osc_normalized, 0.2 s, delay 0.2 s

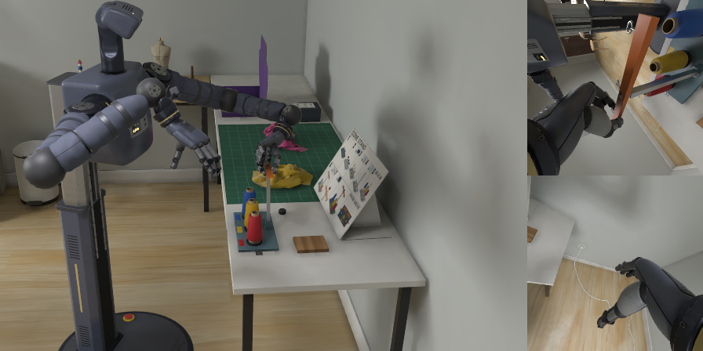R 439 -321 1248, 0 0 -100, 100 0 0, 96, tips 15 -12 123, 21 106 124, 4 106 125, -13 107 122, -28 104 102. L 520 152 1043, 34 -71 -62, 94 31 17, 5, tips 15 -34 123, 15 -64 125, 7 -45 63, -10 -43 56, -22 -42 51. Base. Camera 972 -1667 1903, -23 88 -42, 96 26 2

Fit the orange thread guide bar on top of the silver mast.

[0.000, 0.000, 0.000, 0.000, 0.000, 0.000, -1.00, 0.000, 0.000, 0.000, 0.000, 0.000, 0.000, 0.000, 0.000, 0.000, 0.000, 0.000, 0.000, 0.000, 0.000, 0.000, 0.015, -0.008, -0.031, 0.048, 0.101, -0.001, 1.00, 0.000, 0.000, 0.000, 0.000, 0.000, 0.000, 0.000, 0.000, 0.000, 0.000, 0.000, 0.000, 0.000, 0.000, 0.000, 0.000, 0.000, 0.000]
